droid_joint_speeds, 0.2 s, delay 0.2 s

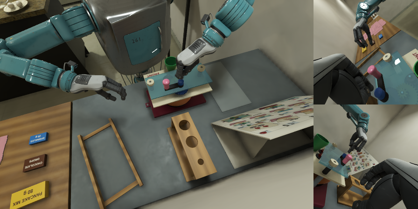R joints 125 97 -110 133 116 -32 -27, 424 -251 201, 33 38 -87, 56 66 50, 36, tips 15 21 125, 24 72 126, 6 72 125. L joints 120 26 -103 90 137 -46 -41, 488 -21 213, 0 -18 -98, 0 98 -18, 0, tips 21 -44 80, 18 -47 124, 6 -44 75. Torso joints 262. Base. Camera 741 -244 603, -46 20 -87, 52 85 -8

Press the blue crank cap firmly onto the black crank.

[0.00, -0.01, 0.00, -0.01, 0.00, 0.01, 0.01, 0.63, 0.000, 0.000, 0.000, 0.000, 0.000, 0.000, 0.000, 0.000, 0.000, -0.07, 0.03, -0.01, 0.02, -0.04, 0.03, -0.03, 1.00, 0.000, 0.000, 0.000, 0.000, 0.000, 0.000, 0.000, 0.000, 0.000, 0.000, 0.000, 0.000, 0.00]
